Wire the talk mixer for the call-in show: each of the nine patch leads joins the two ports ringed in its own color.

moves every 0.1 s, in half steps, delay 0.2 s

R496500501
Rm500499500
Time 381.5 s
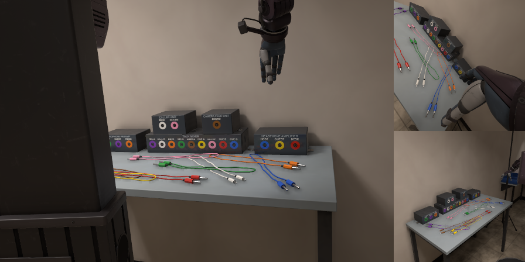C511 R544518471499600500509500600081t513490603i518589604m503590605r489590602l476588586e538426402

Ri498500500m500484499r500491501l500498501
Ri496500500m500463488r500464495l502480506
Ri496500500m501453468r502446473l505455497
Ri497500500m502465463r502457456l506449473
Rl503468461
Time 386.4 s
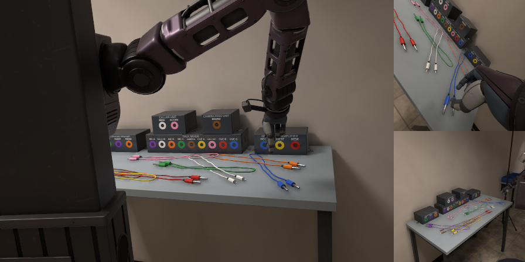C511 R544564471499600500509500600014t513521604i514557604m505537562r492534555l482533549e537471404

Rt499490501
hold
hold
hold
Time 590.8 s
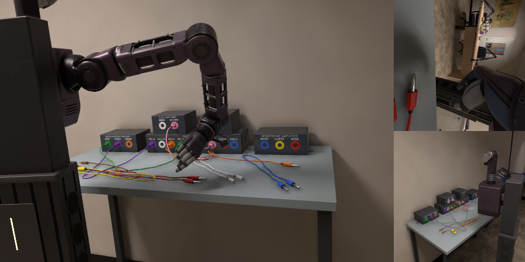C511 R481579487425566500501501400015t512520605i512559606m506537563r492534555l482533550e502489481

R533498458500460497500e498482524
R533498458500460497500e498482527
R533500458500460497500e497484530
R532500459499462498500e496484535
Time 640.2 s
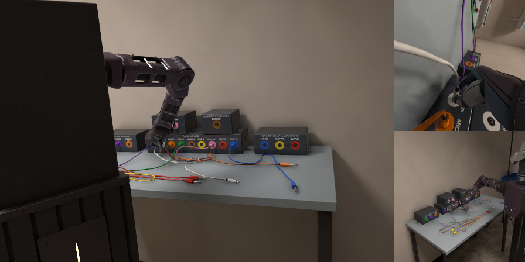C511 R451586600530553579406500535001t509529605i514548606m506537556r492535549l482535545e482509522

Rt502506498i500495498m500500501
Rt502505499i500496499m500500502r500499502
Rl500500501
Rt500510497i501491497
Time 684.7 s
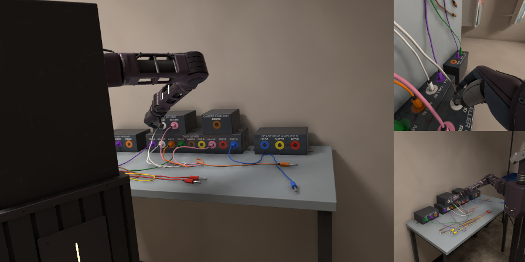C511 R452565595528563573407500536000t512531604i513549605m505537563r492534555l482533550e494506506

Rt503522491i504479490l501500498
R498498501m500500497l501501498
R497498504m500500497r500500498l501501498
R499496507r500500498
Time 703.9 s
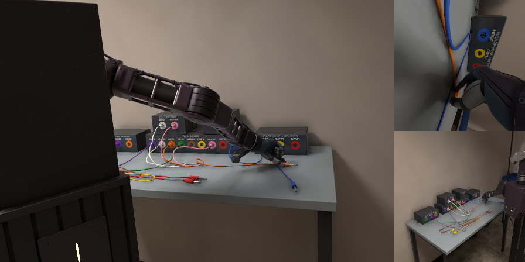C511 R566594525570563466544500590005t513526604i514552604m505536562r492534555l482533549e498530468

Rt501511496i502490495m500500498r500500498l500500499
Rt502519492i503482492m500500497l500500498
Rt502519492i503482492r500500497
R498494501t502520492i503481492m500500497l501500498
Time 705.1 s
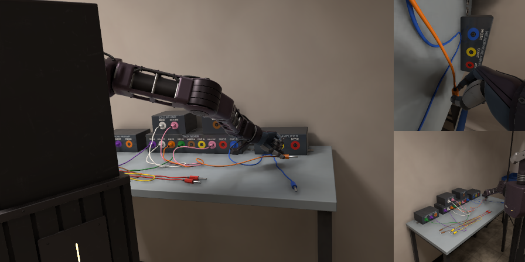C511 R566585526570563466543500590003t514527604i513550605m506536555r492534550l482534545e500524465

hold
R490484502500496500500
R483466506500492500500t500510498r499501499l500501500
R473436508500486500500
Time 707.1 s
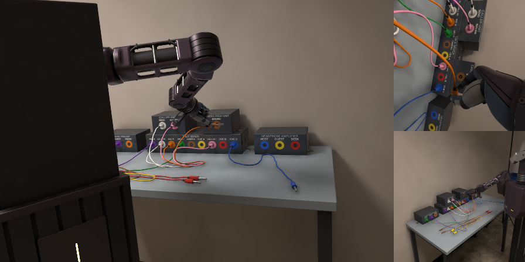C511 R501559558574564521473499596003t514528604i513550605m506537553r491536547l482535543e503497474

R396500551498472501500e490518564
R397498549498472501500
R397498549500472500500
R397500549501474502500t500510497
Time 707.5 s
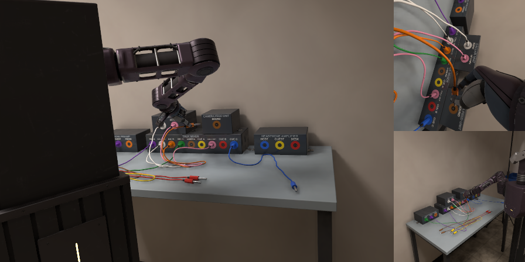C511 R480559569569564534455500590003t514528604i513550605m506537553r491536547l482535543e501500488

R395500549501474502500
R397500549500474500500
R397498549500472500500
R397498549500472500500
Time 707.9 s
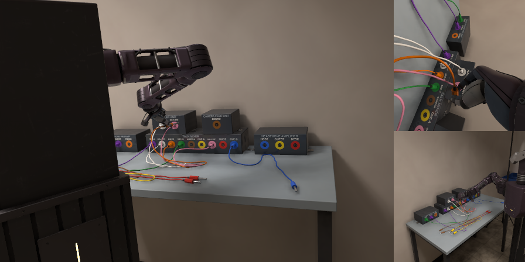C511 R459559579561564546440500580003t514528604i513550605m506537553r491536547l482535543e495502503

R397498549500472500500
R398498550500472500500
R398500550501474502500
R399502548501474502500t501512496i502488496
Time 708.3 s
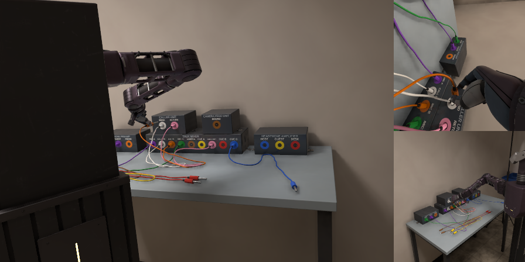C511 R438559590551564557425500567003t513528604i513550605m506537553r491536547l482535543e486504517

R402510546500472500500t501514495i503486494
R415530540500472500500t501516494i503484493
R429554533501474502500t502519493i503482492
R444578526501474502500t504521491i503481491e447520538
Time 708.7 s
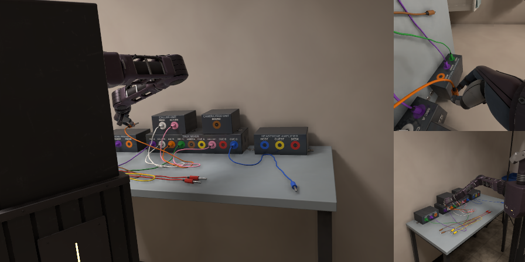C511 R418562600539565565414500551003t512528604i514549605m506537553r491536547l482535543e475507529

R456588523500474500500t504522491i503480491
R470580521500480500500i504480491
R484568517498488501500
R494544511500494500500
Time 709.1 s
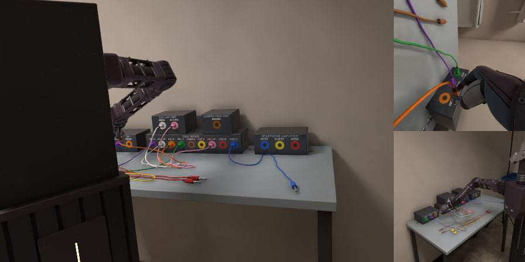C511 R408581606527565571406500535002t511528604i514549605m506537553r491536547l482535543e465512535

R499524507t504515495i502486495
Rt504509497i501492497
R500500500
R500498500
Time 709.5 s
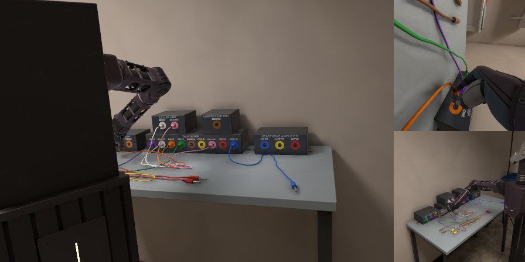C511 R408586608525565572406500533003t512528604i513550605m506537553r491536547l482535543e461516537

Rt503510497
hold
hold
hold
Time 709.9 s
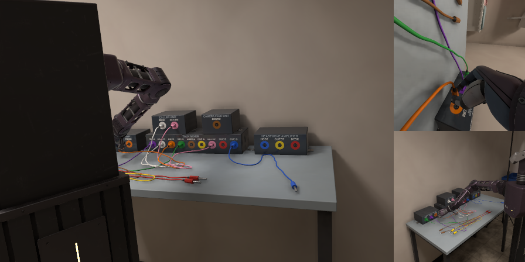C511 R408586608525565572406500533004t513527604i513550605m506537553r491536547l482535543e461516537

hold
R501496497
hold
hold
hold
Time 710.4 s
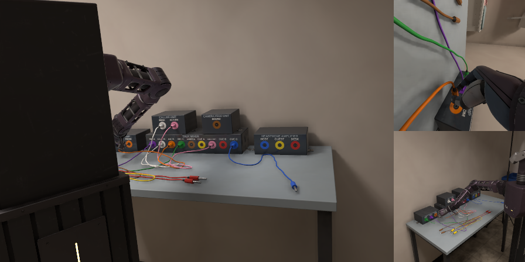C511 R408585608525565572406500533004t513527604i513550605m506537553r491536547l482535543e462516537

R500496500496504502500
R500496504495508503500
R502496508495510503500
R502498510496508502500
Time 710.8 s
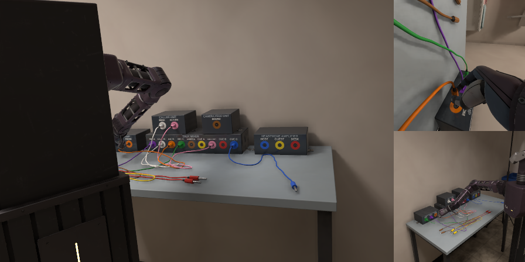C511 R408585608527566570407500536004t513527604i513550605m506537553r491536547l482535543e461515537

R502498508
R502498508498502501500
hold
hold
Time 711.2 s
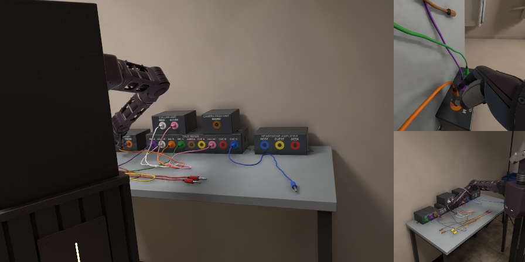C511 R409585610529568567408500539004t513527604i513550605m506537553r491536547l482535543e460515538

hold
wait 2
R498500501504502498500
R499500503505504497500
R502500508
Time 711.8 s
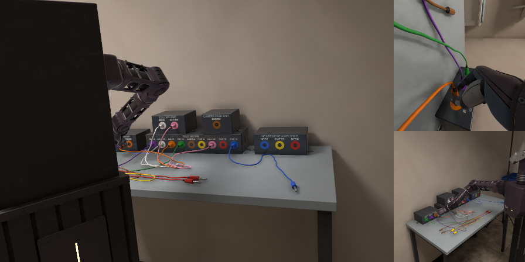C511 R409585611529568567408499540004t513527604i513550605m506537553r491536547l482535543e460515538

R504500514504502498500
R504500514
R503498512t501512496
R504498509t500515495i502489496
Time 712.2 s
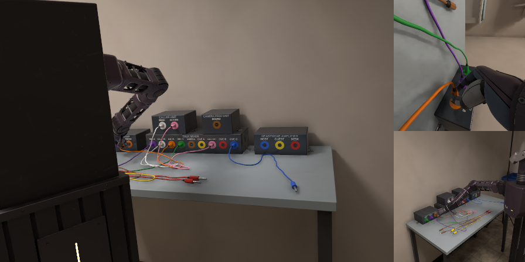C511 R409585613531566569409500541004t514527604i513549604m506537553r491536547l482535543e458516538

Rt499517494i502487495
Rt499518493i503485494
Rt499520492i503482493
Rt500522491i504480491
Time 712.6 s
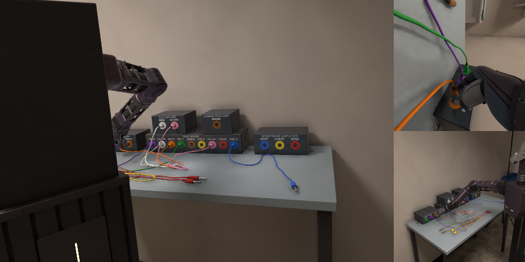C511 R409585613531566569409499541003t515528604i513549604m506537553r491536547l482535543e458516538

hold
hold
hold
hold
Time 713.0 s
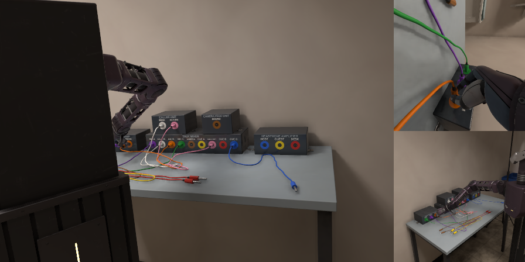C511 R410585614531566569409499541002t514528604i513549605m506537553r491536547l482535543e458516538

Rt500511496i502490496
R500500500t501500500i500499500
R499498498t500498500i500502500
R498498496t500498500i500502500
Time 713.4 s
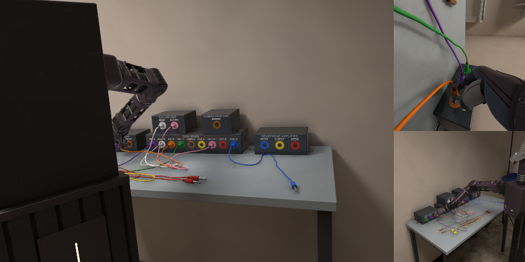C511 R410585614531566569409500541004t514527604i513550605m506537553r491536547l482535543e458516538

hold
R497498495
hold
hold
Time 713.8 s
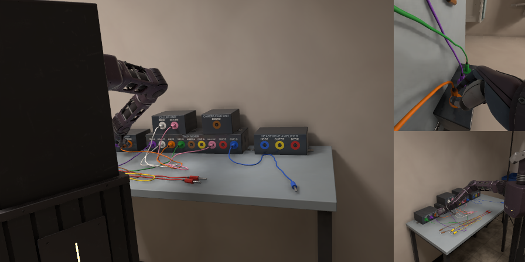C511 R410585614531566569409500542007t514525604i513552605m506537553r491536547l482535543e458516538

hold
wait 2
R499500498504492498500
R500502496505486497500
R502502495505488497500t500501500
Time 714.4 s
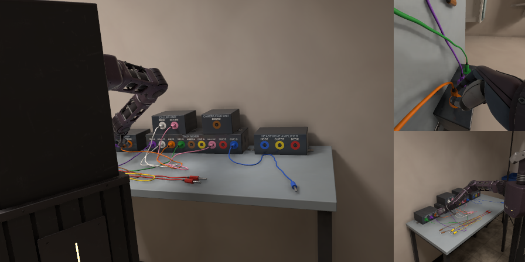C511 R410585613530565570408500540007t514525604i513552605m506537553r491536547l482535543e459516538

R500500496504492498500
hold
hold
hold
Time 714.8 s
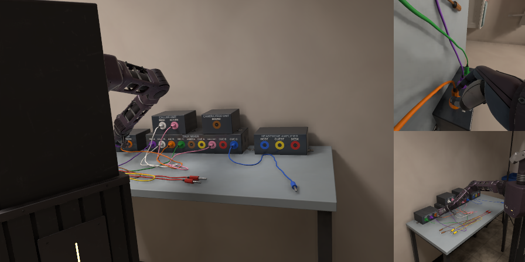C511 R410586613526563573406500534007t513525604i513552605m506537553r491536547l482535543e460517537

Rt499504500i500498501m499499510r500498508l501498507
hold
Rt499499500i500497500
Rt500508498i501492497m500501501l500500501
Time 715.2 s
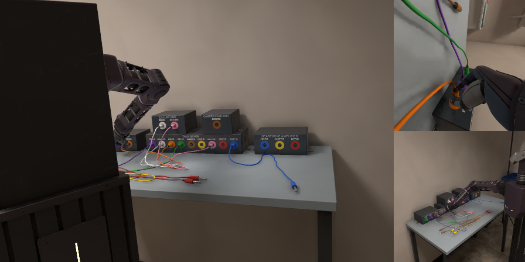C511 R410586613526563573406500534005t513526605i513551606m505536560r492534553l482533548e460517537

R500500500t502518494i503484493m500500498r500500498l500500498
Rt503525489i504479489m500500497
Rm500500497
R498498501500502500500t503524490i504478490m500500497r500500498l501500498
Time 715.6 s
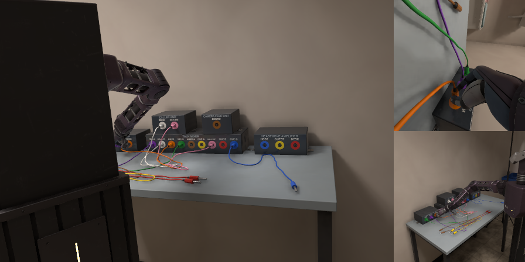C511 R410586613526563573406500534002t513528604i514549605m505537560r492534553l482533548e460517537

R499498503m500500497r500500498
R500498504i504478490r500500498l500500498
Rm500500497r500500498l500500498
hold
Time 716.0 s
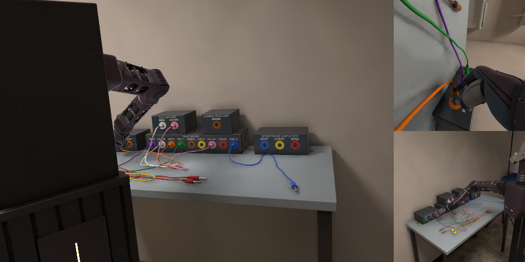C511 R410586613527563573406500535002t513528604i513549605m505537557r492534551l483533546e460517537

Rm500500498r500500498l500501498
Rm500500498r500501498
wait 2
Rt501513496i501488496
Rt500499500i500499500m500500501r500499501
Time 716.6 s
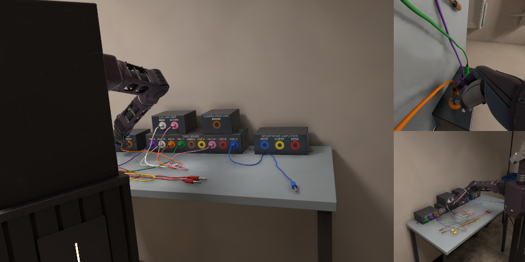C511 R410585613527563573406500535002t513528604i514549605m505537553r492535548l482534544e460517537

R498498501t500498500i500502500
R499498498t500496500i500504500
R497500493i500504500
R494498487t500498500
R493498481i500502500m500500502r500500501l500500501
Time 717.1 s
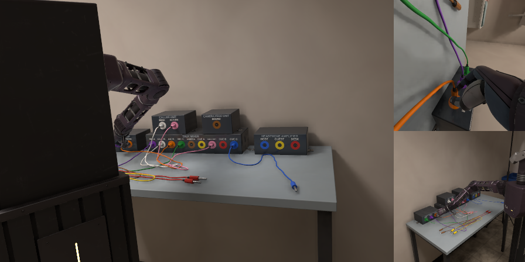C511 R410586613527563573406500535008t513524604i514553605m505537554r492534549l482534544e460517537

R492498479
R494500483i499501500m500500504r500500502l500500503
R495500489t499499500i499501500m500500505
Rr500500502l500500503
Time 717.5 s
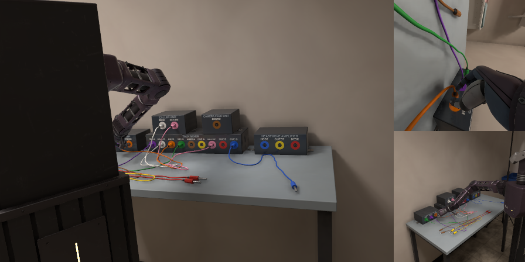C511 R408586610527563573406500535010t513523604i514555605m505537557r492534550l482534545e461517537

Rm500499503l500500502
R499498498t500505500i500495500m500500502r500500504l501499503
Rt500505500
Ri500495500
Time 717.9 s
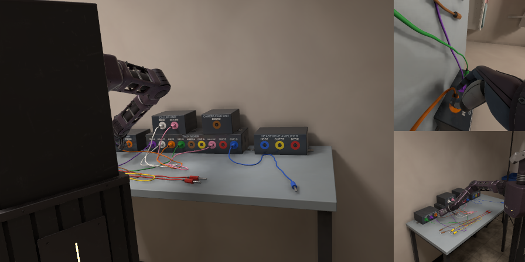C511 R408586609527563573406500535009t513523604i513555605m505536561r492534553l482534548e461517537

Rt500504500i500495500
hold
Rt500504500
Rt500503499i501496499
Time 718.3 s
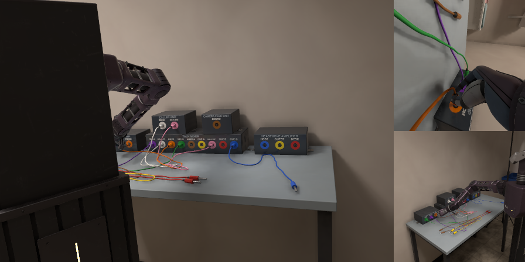C511 R408586609527563573406500535001t513528604i513549606m505536562r492534555l482533550e461517537

Rt501509497i502490496m500500498r500500499l500500499
Rt501514494i503485493m500500497r500500497l500500498
R502498504t502517493i503483492
R504498509t502518493i503482492m500500497l501500498
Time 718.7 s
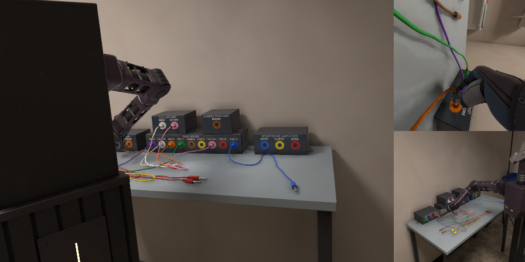C511 R408586609527563573406500535000t513531604i514545605m505536560r492534554l482533549e461517537

R507498514i503482491r500500498l501500498
R509500520m500500497r500500498
R515500526r500500498l500500498
R517500532t501517493i503484492m500500497r500500498l500500498
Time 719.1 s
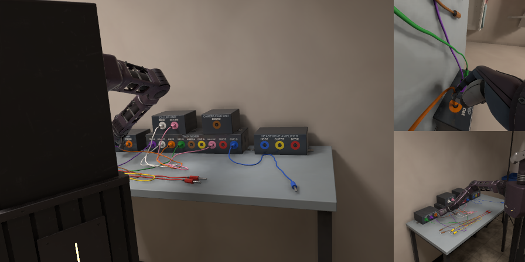C511 R408585610526563573406500534000t514531604i514544604m505537557r492534551l483533547e460517537

R521502536
R523504540i503484493m500500498r499501498l500500498
R516506525
R516506524501504497500t499518493i502483492m500501499
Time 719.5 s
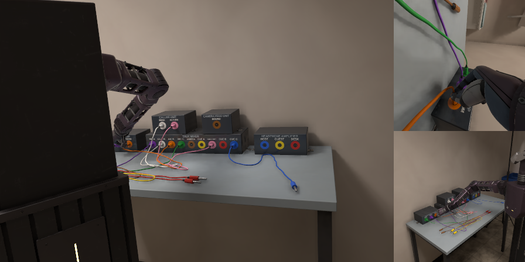C511 R409585613525564573406499533000t516531604i515544604m505537554r492534549l483533544e459517537

R514506520t499512496i502490495m500500501r500500501l500500501
R511506515t498499499i499503499m500500505l500501504
R506508508t496491501i498512501r500500504l500500504
R503506501t496488501i498513501m500500505r500500504
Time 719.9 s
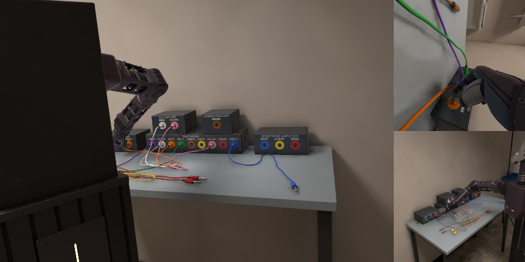C511 R410585613526563573406500534000t516532603i516546604m505537555r492534549l482533545e459517537

R498502496t496488501i497514502m500500505
R493500490t499494500i498508500m500499503l500500501
Rt500499500i499501500m500500502r500500502l500500501
Rl500500501
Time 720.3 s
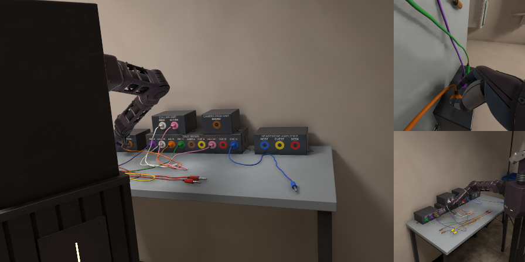C511 R410586613527563573406500535016t512520604i512559605m505536562r492534553l482533548e460517537

Ri500498500r500500502l500500501
Rt500501500
Ri500499500l501500501
hold
hold
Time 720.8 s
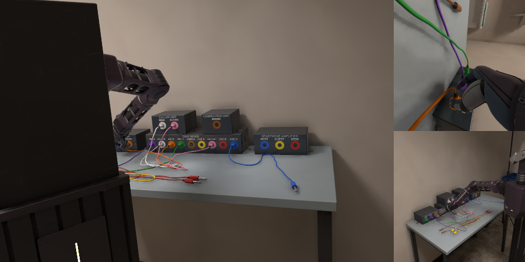C511 R409586613527563573406500535014t512521604i513558605m505536562r492534555l482533550e460517537

R496490491t500503500i500497500
R493482481t501508498i501491498m500500499r500500499l500500499
R486472465500496500500t500503499i500496499m499500500r500499500l500499500
R476468449500488500500t500498500i500502500r500500501e524476491
R468474431502478499500m500500501r500500501l500500501e529482486
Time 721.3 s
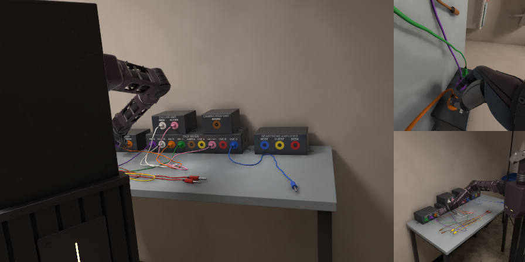C511 R408583609527563573406500534006t513526603i513552604m505536562r492534555l482533549e462515536

R460484419502470499500t500497501e528490485
R455494413500464500500e524492486
R452496412498462501500
R453500409498460501500
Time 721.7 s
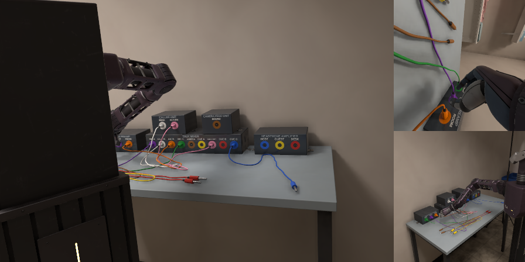C511 R400579594512562577401500516012t513522604i513557605m505536563r492534556l482533550e467512534

R453500409500460500500
R453500409500460500500
R452498412500460500500
R453498414500462500500
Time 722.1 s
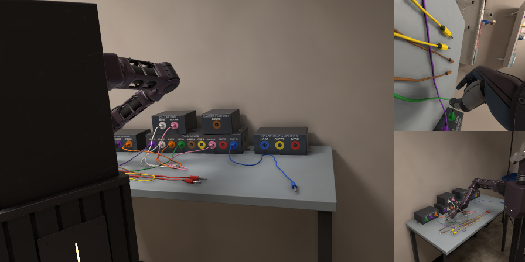C511 R390579576491563577401500488012t513522604i513557605m505536563r492534556l482533550e470512532

R452498412500462500500
R452500412500460500500
R452500412500460500500
R450500413498460501500
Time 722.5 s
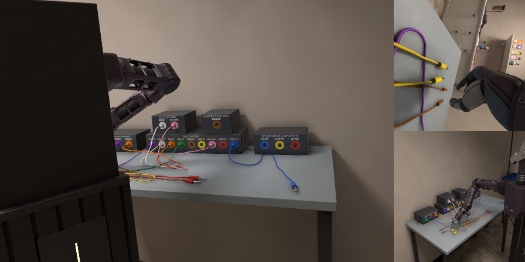C511 R380579558470562572408501461012t513522604i513557605m505536563r492534556l482533550e469513532

R451498415498460501500e471500518
R450498413500460500500
R451498415500462500500
R450500413500462500500
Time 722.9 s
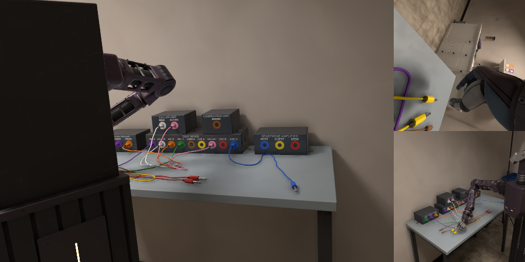C511 R369579540451562561422500437012t513522604i513557605m505536563r492534556l482533550e463514536

R452500412500460500500
R453498414500460500500
R451498415500460500500
R448498414497460499500
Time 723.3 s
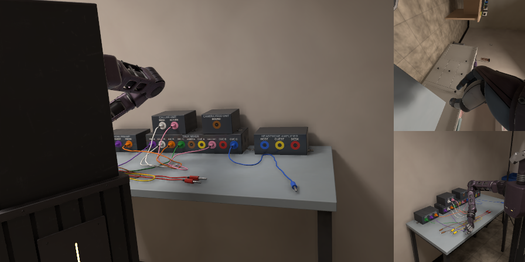C511 R359579522436562545443500418012t513522604i513557605m505536563r492534556l482533550e452515541

R448500414499460498500
R450500413500460500500
R451498415500462500500
R450500413500462500500
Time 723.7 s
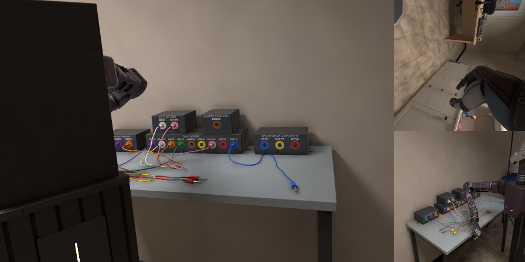C511 R348578504426563525468500405012t513522604i513557605m505536563r492534556l482533550e435515545

R448498414500460500500
R448498414500460500500
R448498414500460500500
R449500416500462500500
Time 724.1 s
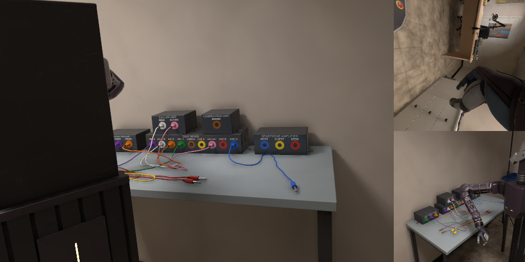C511 R338578485422563504495500400012t513522604i513557605m505536563r492534556l482533550e413514545

R448500414500460500500
R448498414500460500500
R448498414500462500500
R449498416500462500500
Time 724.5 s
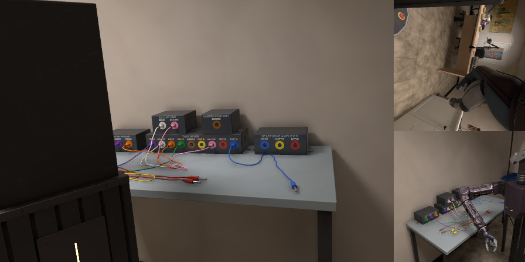C511 R327578467424563482523500403012t513522604i513557605m505536563r492534556l482533550e391513538

R449500416500462500500
R450498417500462500500e422512433
R454498422500466500500e436522435
R466500441500474500500e456526448
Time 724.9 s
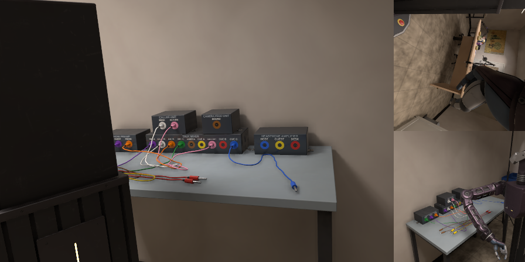C511 R317578450432563462548500413012t513522604i513557605m505536563r492534556l482533550e373513525

R477500460500484500500e475524465
R489500481500492500500e491514485
Re498502496
hold
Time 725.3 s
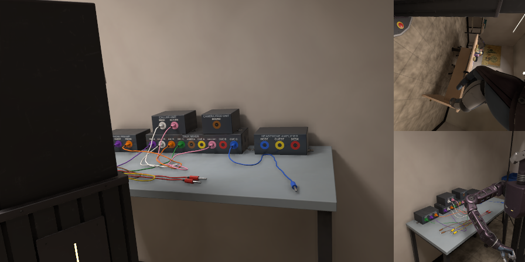C511 R312578440438563453560500420012t513522604i513557605m505536563r492534556l482533550e367517517

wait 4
R502500499
R502502499
hold
hold
